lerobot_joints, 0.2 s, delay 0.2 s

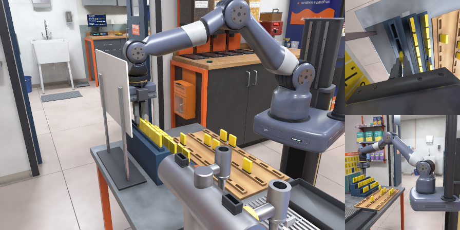R joints 26 58 45 0 77 -101, 613 -269 951, 0 0 -100, -97 26 0, 7. Torso joints 501. Base. Camera 1112 414 1281, -65 -68 -35, -72 69 -1
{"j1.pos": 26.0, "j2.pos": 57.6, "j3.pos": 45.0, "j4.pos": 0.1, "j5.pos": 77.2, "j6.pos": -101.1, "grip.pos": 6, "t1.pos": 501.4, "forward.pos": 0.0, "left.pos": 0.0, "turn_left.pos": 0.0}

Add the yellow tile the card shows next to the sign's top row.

{"j1.pos": 26.0, "j2.pos": 57.6, "j3.pos": 45.0, "j4.pos": 0.0, "j5.pos": 77.2, "j6.pos": -101.1, "grip.pos": 17, "t1.pos": 501.3, "forward.pos": 0.1, "left.pos": -0.1, "turn_left.pos": 0.0}
